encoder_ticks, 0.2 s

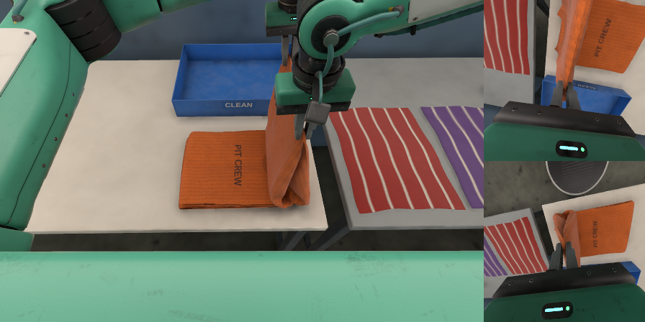R joints 133 29 -121 128 -64 69 82, 410 -118 323, 0 -8 -100, 0 100 -8, 7. L joints 98 1 -89 68 98 -90 -112, 635 -116 324, 0 -9 -100, -1 100 -9, 8. Torso joints 690. Base. Head 0 57. Camera 126 -2 667, 54 0 -84, 0 -100 0
3560,2382,671,3502,1324,2830,2981,7,3159,2058,1040,2817,3164,1029,769,8,690,0,0,2048,2047,2700

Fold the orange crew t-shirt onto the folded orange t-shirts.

3542,2330,669,3487,1317,2815,3010,7,3143,2099,1038,2866,3153,1055,774,7,690,0,0,2048,2047,2700
